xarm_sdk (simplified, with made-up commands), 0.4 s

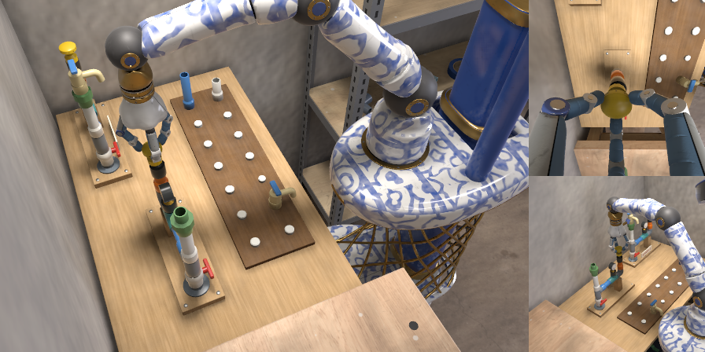R 603 -113 286, 1 -1 -100, -86 51 -1, 35, tips 0 -27 146, 23 13 146, -21 11 146. Base. Camera 681 648 1091, -25 -58 -78, -91 40 0
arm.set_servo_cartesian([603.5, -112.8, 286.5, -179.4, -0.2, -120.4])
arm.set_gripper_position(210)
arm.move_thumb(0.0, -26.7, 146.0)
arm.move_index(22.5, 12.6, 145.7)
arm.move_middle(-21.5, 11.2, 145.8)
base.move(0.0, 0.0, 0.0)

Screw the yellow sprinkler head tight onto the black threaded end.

arm.set_servo_cartesian([603.5, -112.6, 278.3, -179.3, -0.3, -120.4])
arm.set_gripper_position(124)
arm.move_thumb(0.0, -17.7, 142.9)
arm.move_index(14.6, 6.6, 142.6)
arm.move_middle(-14.4, 6.3, 142.6)
